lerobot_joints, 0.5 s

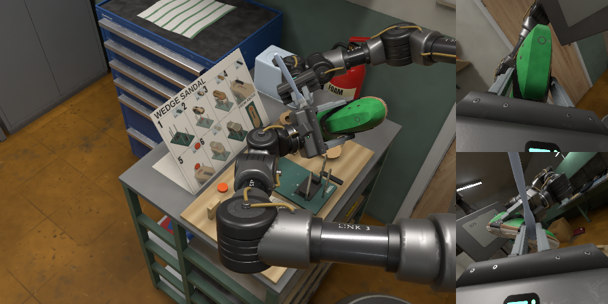R joints 66 28 -90 65 16 87 -65, 531 -81 361, -51 82 24, 67 56 -48, 17. L joints 84 26 -112 97 19 57 -146, 407 -31 403, -60 -80 7, -58 37 -72, 72. Torso joints 877. Base. Camera 251 726 1096, 36 -56 -74, -85 -53 0
{"right_j1.pos": 66.1, "right_j2.pos": 28.3, "right_j3.pos": -90.3, "right_j4.pos": 65.3, "right_j5.pos": 15.9, "right_j6.pos": 87.5, "right_j7.pos": -64.8, "right_grip.pos": 15, "left_j1.pos": 84.1, "left_j2.pos": 26.3, "left_j3.pos": -112.3, "left_j4.pos": 97.4, "left_j5.pos": 18.7, "left_j6.pos": 56.5, "left_j7.pos": -145.5, "left_grip.pos": 65, "t1.pos": 876.8, "forward.pos": 0.0, "left.pos": 0.0, "turn_left.pos": 0.0}

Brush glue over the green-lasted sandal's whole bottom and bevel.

{"right_j1.pos": 63.6, "right_j2.pos": 25.2, "right_j3.pos": -87.1, "right_j4.pos": 60.9, "right_j5.pos": 16.7, "right_j6.pos": 91.7, "right_j7.pos": -64.7, "right_grip.pos": 0, "left_j1.pos": 84.1, "left_j2.pos": 26.2, "left_j3.pos": -112.2, "left_j4.pos": 97.5, "left_j5.pos": 18.9, "left_j6.pos": 56.5, "left_j7.pos": -145.7, "left_grip.pos": 57, "t1.pos": 877.1, "forward.pos": 0.0, "left.pos": 0.0, "turn_left.pos": 0.0}
